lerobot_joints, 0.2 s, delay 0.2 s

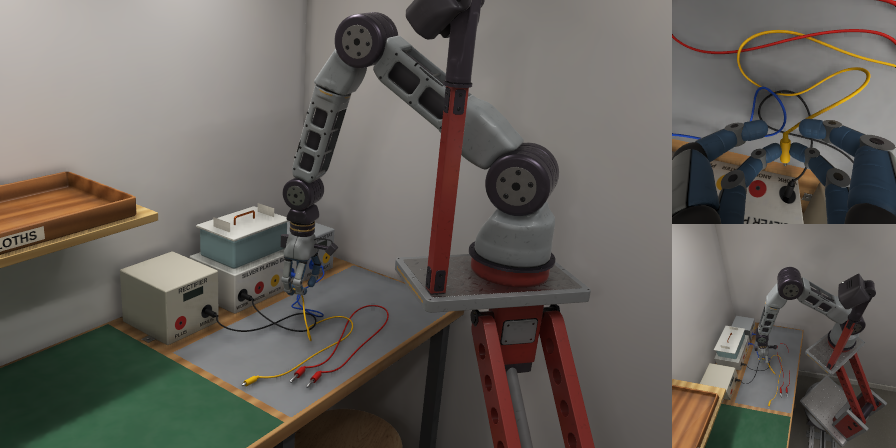R joints -52 51 115 0 15 -93, 466 383 95, 0 0 -100, -82 57 0, 30, tips 18 -23 131, 18 23 131, -18 13 145, -18 -10 145. Torso joints 581. Base. Camera -1076 689 861, 91 -23 -35, -23 -97 5
{"j1.pos": -51.6, "j2.pos": 50.7, "j3.pos": 114.5, "j4.pos": -0.4, "j5.pos": 14.7, "j6.pos": -93.5, "grip.pos": 24, "thumb_x.pos": 18.4, "thumb_y.pos": -22.9, "thumb_z.pos": 130.6, "index_x.pos": 18.4, "index_y.pos": 22.8, "index_z.pos": 130.5, "middle_x.pos": -18.4, "middle_y.pos": 12.7, "middle_z.pos": 145.5, "ring_x.pos": -18.4, "ring_y.pos": -10.2, "ring_z.pos": 145.3, "t1.pos": 581.2, "forward.pos": 0.0, "left.pos": 0.0, "turn_left.pos": 0.0}

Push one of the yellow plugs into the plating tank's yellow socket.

{"j1.pos": -43.6, "j2.pos": 56.8, "j3.pos": 106.6, "j4.pos": -1.1, "j5.pos": 13.8, "j6.pos": -84.7, "grip.pos": 23, "thumb_x.pos": 18.4, "thumb_y.pos": -22.8, "thumb_z.pos": 130.6, "index_x.pos": 18.4, "index_y.pos": 22.4, "index_z.pos": 130.2, "middle_x.pos": -18.4, "middle_y.pos": -4.3, "middle_z.pos": 137.6, "ring_x.pos": -18.4, "ring_y.pos": 7.7, "ring_z.pos": 136.4, "t1.pos": 581.2, "forward.pos": 0.1, "left.pos": -0.1, "turn_left.pos": 0.0}
